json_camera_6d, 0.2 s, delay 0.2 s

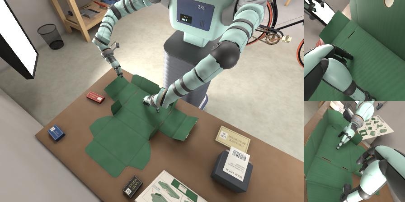R -182 -147 901, 16 71 69, 49 55 -68, 32, tips 13 8 91, 13 70 92, 5 37 62. L -9 31 885, 4 55 83, 81 48 -35, 63, tips 13 13 102, 13 -88 104, 5 -37 62. Base. Camera 761, -5 -56 -83
{"right": {"position": [-0.182, -0.147, 0.901], "rotation": [0.860, -0.439, 0.260, 0.486, 0.550, -0.679], "gripper": 0.032, "thumb": [0.013, 0.008, 0.091], "index": [0.013, 0.070, 0.092], "middle": [0.005, 0.037, 0.062]}, "left": {"position": [-0.009, 0.031, 0.885], "rotation": [0.591, -0.684, 0.427, 0.806, 0.475, -0.353], "gripper": 0.063, "thumb": [0.013, 0.013, 0.102], "index": [0.013, -0.088, 0.104], "middle": [0.005, -0.037, 0.062]}, "base": [0.000, 0.000, 0.000]}

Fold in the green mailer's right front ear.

{"right": {"position": [-0.108, -0.163, 0.923], "rotation": [0.986, -0.155, 0.063, 0.139, 0.552, -0.822], "gripper": 0.032, "thumb": [0.013, 0.008, 0.091], "index": [0.013, 0.070, 0.092], "middle": [0.005, 0.037, 0.062]}, "left": {"position": [-0.006, 0.039, 0.896], "rotation": [0.592, -0.686, 0.423, 0.805, 0.475, -0.356], "gripper": 0.048, "thumb": [0.013, 0.004, 0.104], "index": [0.014, -0.074, 0.107], "middle": [0.005, -0.037, 0.062]}, "base": [0.000, 0.000, 0.000]}
